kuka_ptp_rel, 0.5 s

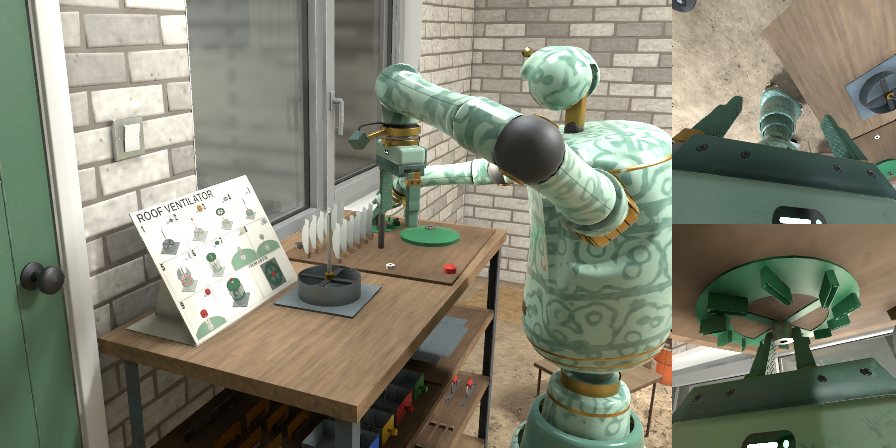R joints 42 70 -36 65 70 -50 40, 554 -690 31, 57 -35 -75, 51 86 -1, 24. L joints 144 53 -109 109 -102 122 -143, 422 260 314, 0 0 -100, 43 -90 0, 110. Torso joints 286. Base. Camera 358 1395 621, 15 -95 -28, -99 -15 0

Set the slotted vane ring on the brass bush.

R: PTP_REL {A1 0.28, A2 10.11, A3 2.80, A4 11.78, A5 8.60, A6 -6.52, A7 1.34}
R: GRIP(0.0)
L: PTP_REL {A1 0.02, A2 0.13, A3 -0.03, A4 0.08, A5 -0.02, A6 0.00, A7 -0.04}
